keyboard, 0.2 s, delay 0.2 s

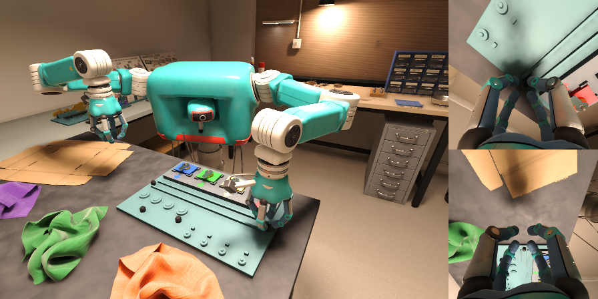R -352 279 646, -1 100 0, 97 1 25, 23, tips 0 -19 123, 19 0 123, 0 18 123, -19 0 124. L 87 373 382, -2 100 -1, -86 -1 51, 23, tips 0 18 123, 18 0 123, 0 -18 123, -18 0 123. Base. Camera 1221, -1 46 89, 100 3 0

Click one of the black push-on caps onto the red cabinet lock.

L> d5 f4 w3 x1
